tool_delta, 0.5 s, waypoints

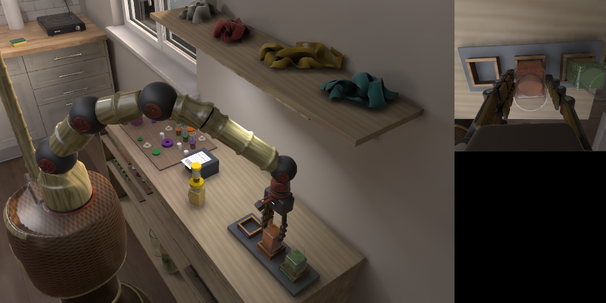R 185 992 873, 0 100 1, 60 1 -80, 55. Base. Camera 1112, 1 60 80, 100 -2 0

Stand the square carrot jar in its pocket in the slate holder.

R500501513500500500485 B499501500
